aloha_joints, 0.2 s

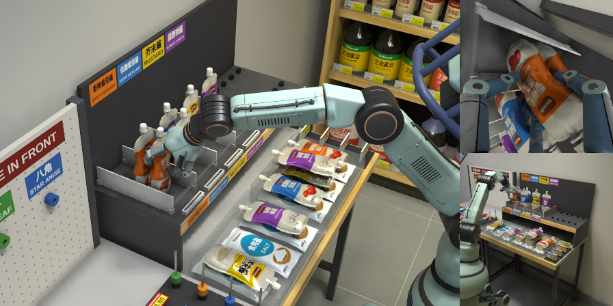R joints -26 28 61 -32 50 45, 682 225 269, 61 -8 -79, 78 -9 62, 55, tips 0 -36 147, 31 18 146, -31 17 147. Torso joints 118. Base. Camera 8 1260 1214, 34 -72 -60, -89 -46 4
[-0.456, 0.492, 1.061, -0.558, 0.874, 0.789, 0.39, 0.000, -0.036, 0.147, 0.031, 0.018, 0.146, -0.031, 0.017, 0.147, 0.118, 0.000, 0.000, 0.000]

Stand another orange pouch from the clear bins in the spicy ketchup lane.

[-0.451, 0.511, 1.011, -0.517, 0.917, 0.748, 0.34, 0.000, -0.033, 0.146, 0.028, 0.016, 0.146, -0.026, 0.015, 0.146, 0.118, 0.000, 0.000, 0.000]
